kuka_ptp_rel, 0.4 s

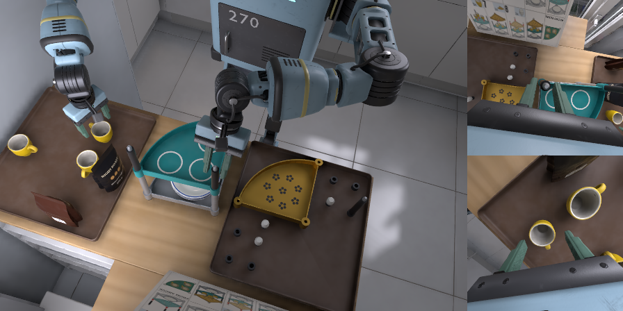R joints 110 52 -123 90 99 -67 -41, 477 -365 972, 0 0 -100, 96 -27 0, 76. L joints 113 17 -99 84 82 -79 69, 562 60 1156, 43 2 -90, 2 -100 -1, 32. Torso joints 520. Base. Camera 912 201 1931, -46 -13 -88, -37 93 5

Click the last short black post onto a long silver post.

R: PTP_REL {A1 -0.19, A2 -0.22, A3 -0.01, A4 -0.25, A5 0.09, A6 0.02, A7 -0.06}
L: PTP_REL {A1 5.02, A2 5.72, A3 2.10, A4 13.22, A5 3.46, A6 -6.17, A7 9.89}
L: GRIP(35.7)
